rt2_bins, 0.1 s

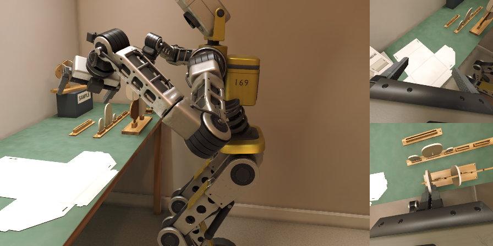R 368 -173 209, 34 0 -94, 0 -100 0, 4. L 363 369 276, 57 -50 -65, -79 -55 -27, 110. Base. Camera -3 1155 443, 11 -95 -28, -99 -13 4

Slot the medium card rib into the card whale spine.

0 128 128 127 128 128 128 255 128 128 128 128 128 128 0 128 128 128
